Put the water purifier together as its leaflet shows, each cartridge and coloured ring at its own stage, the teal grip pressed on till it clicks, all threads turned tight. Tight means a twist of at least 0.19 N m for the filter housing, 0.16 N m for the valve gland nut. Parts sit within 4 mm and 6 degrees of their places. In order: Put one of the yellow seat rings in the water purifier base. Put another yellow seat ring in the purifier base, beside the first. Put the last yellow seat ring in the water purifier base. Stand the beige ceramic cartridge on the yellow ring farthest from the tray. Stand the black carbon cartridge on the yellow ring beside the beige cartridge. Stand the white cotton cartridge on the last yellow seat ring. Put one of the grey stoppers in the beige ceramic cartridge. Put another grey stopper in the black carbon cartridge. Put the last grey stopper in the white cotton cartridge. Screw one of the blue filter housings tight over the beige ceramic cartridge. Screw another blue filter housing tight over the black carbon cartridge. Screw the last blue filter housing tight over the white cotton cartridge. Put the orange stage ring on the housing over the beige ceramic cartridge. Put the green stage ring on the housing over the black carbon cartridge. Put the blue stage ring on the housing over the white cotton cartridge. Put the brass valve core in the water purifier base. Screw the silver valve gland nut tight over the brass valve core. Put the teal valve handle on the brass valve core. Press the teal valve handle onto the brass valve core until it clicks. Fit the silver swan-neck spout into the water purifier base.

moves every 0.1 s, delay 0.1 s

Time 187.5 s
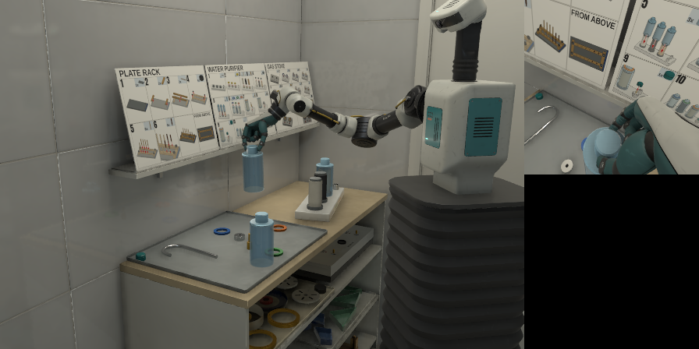C514 R492582696486592463407500536022t514521624i515570625m506545562r490543556l478542551e594575712

R499486500
R501495500501499500500
hold
hold
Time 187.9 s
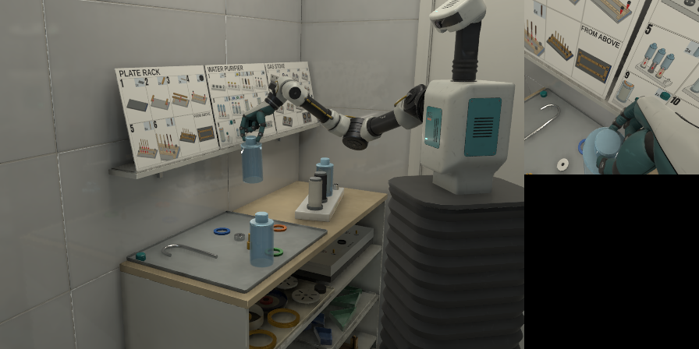C514 R492578697488593466405500531022t514521624i515570625m506545562r490543556l478542551e590575710

hold
R500497498
B500500497
B500500487
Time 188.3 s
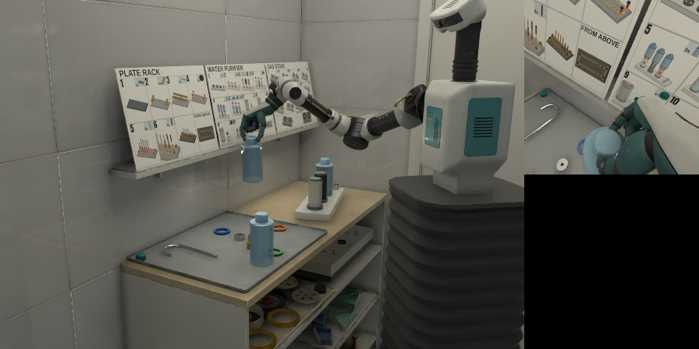C514 R492577697488593466405499531022t514521624i515570625m506545562r490543556l478542551e590575710

B500500472
B500500457
B500500445
B500499435
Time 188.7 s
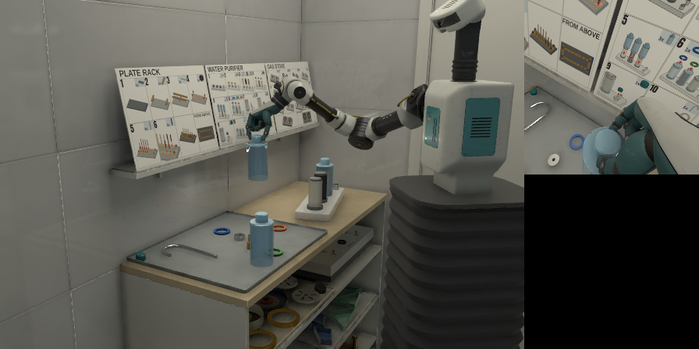C514 R501577710485593467408500540022t514521624i515570625m506545562r490543556l478542551e603575715

B500499429
B500500425
R501498498 B500500425
B500500429
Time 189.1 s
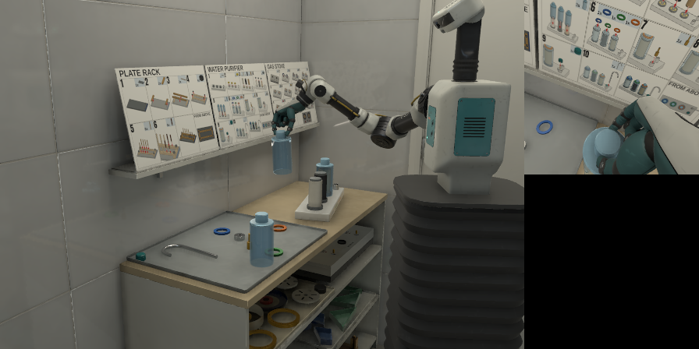C514 R527578737479593471419500558022t514521624i515570625m506545562r490543556l478542551e628575720

B500499435
B500499445
B500500457
B500500471
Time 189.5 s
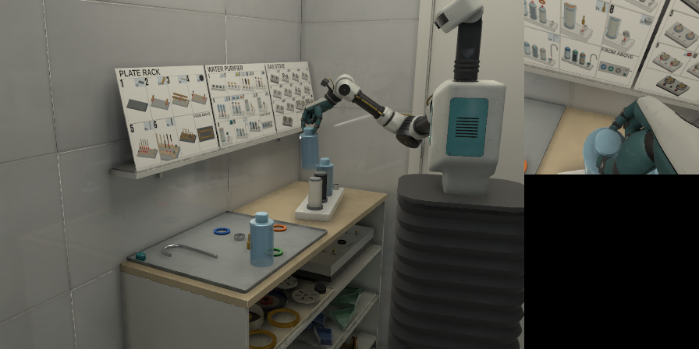C514 R553577754474593475430499572022t514521624i515570625m506545562r490543556l478542551e648575720

B500500485
hold
hold
R503495503499496501500 B500500500
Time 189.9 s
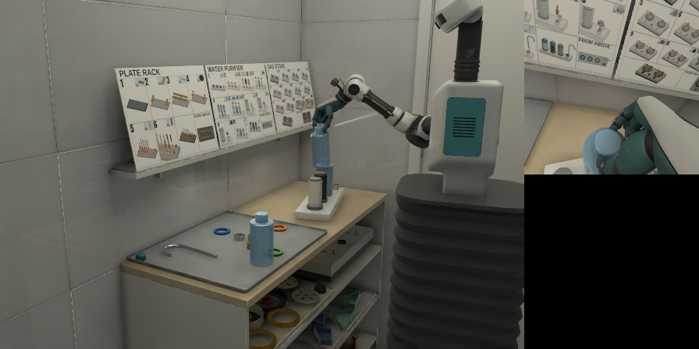C514 R559577757473593476433499574022t514521624i515570625m506545562r490543556l478542551e651575720

R506493507498491502500
R510490512497485503500
R510489514496482503500
R509488514495481503500
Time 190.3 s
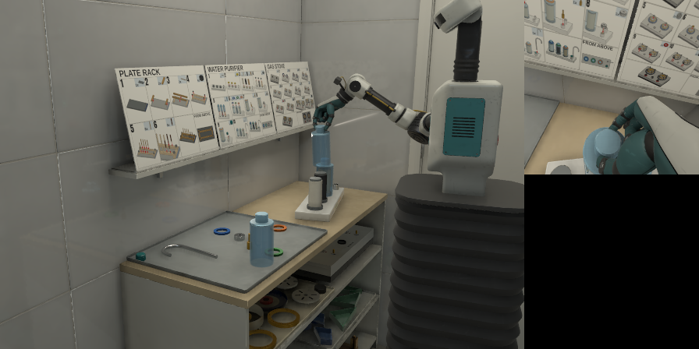C514 R562576761474592469423500564022t514521624i515570625m506545562r490543556l478542551e653569722

R506491511495480503500
R503495507496479502500
R500498504497479502500
R496504500498480501500
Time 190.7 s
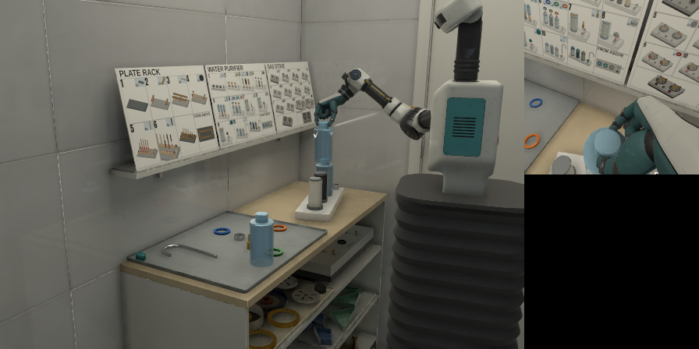C514 R564573765482588457408501540022t514521624i515570625m506545562r490543556l478542551e641566723

R494509497498481501500
R495517495499484500500
R497520496499489500500
R500514497500495500500
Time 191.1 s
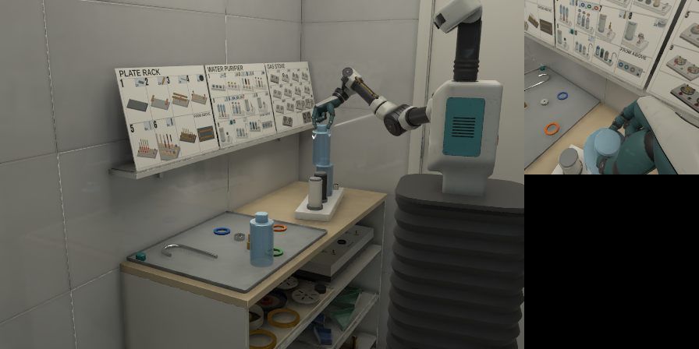C514 R562579765492587451401500517022t514521624i515570625m506545562r490543556l478542551e629564721

R501504498
hold
hold
hold
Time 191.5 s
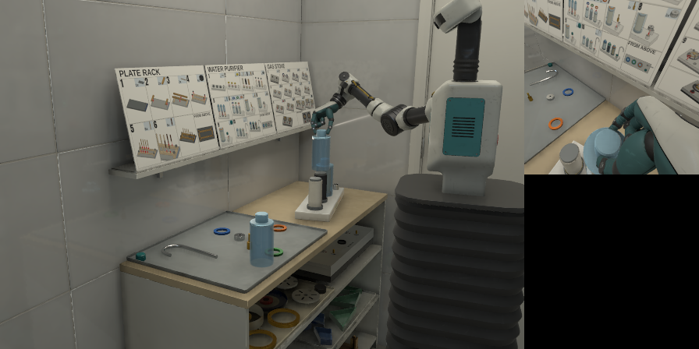C514 R562582765493587451401500514022t514521624i515570625m506545562r490543556l478542551e628564721

hold
R501505497
R502513497
R502523497499500501500
